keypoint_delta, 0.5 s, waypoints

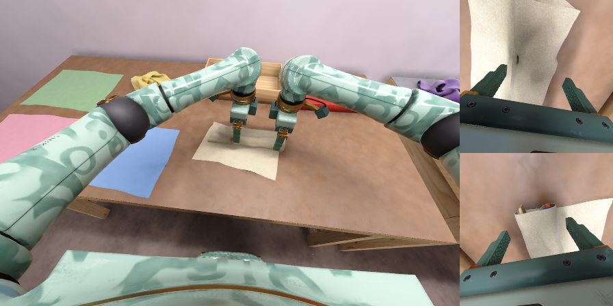R 160 429 349, 1 100 0, -23 0 -97, 98. L 34 429 379, -1 100 -1, 22 1 98, 98. Base. Camera 480, 0 84 54, 100 0 0

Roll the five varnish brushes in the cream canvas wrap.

R495534497500500500500500500 L500534495 B500500500
